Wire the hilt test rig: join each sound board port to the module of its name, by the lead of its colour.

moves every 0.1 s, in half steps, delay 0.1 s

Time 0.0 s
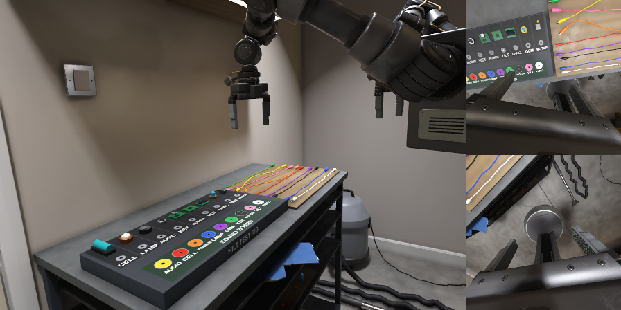C511 R634523509500600500584500554110e676431551 L514522485500600500584500554110e521439424

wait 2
R500502500e494498502 L500502500e497496500
Re488494505 Le494492502
Re482490507 Le491488502
Re480488507 Le490486504
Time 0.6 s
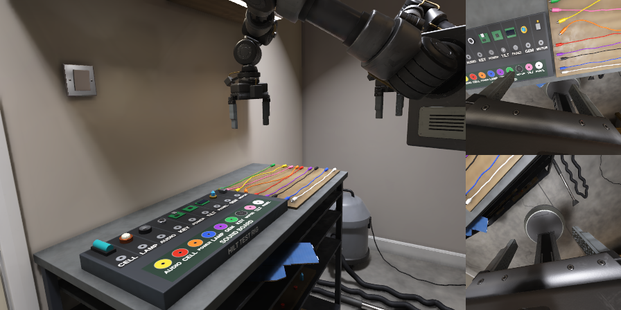C511 R634523509500600500584500554110e674430552 L514523485500600500584500554110e520438425

Re478488508 Le488482505
Re475488508 Le488480505
Re474488509 Le488480505
Re474488509 Le487480506
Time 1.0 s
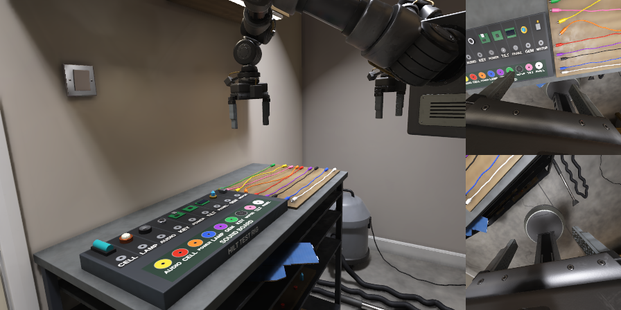C511 R634523509500600500584500554110e669428553 L514523485500600500584500554110e518434426

Re475488508 Le490480506
Re480490507 Le491482505
R502498499e483492504 L502498499e493486504
Re487494503 Le494488502
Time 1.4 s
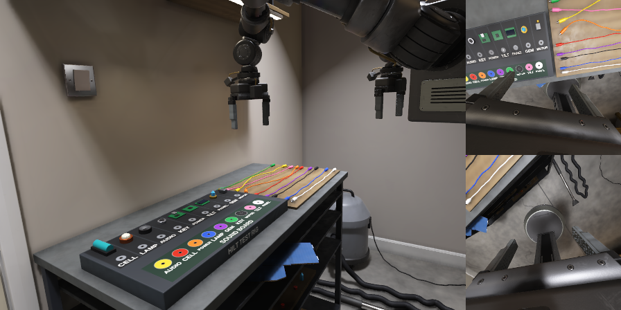C511 R634523509500600500584500554110e665426555 L514523485500600500584500554110e516430427

hold
hold
hold
hold
hold
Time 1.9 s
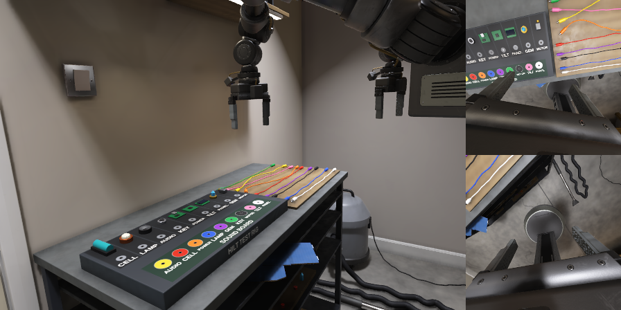C511 R634523509500600500584500554110e664425555 L514523485500600500584500554110e515430427

hold
R496500501498504501500
R486502499494516505500
R470504496486532512500
R456504498480550517500e523544541
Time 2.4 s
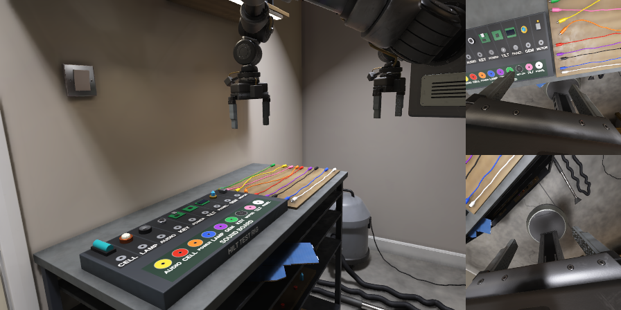C511 R631523508496600496589505545110e666428557 L514523484500600500584500554110e515430427

R441504506473568521500e535558552
R432506516467584523500e544578560
R426508530462598523500e557588562
R426510549455610521500e566602561
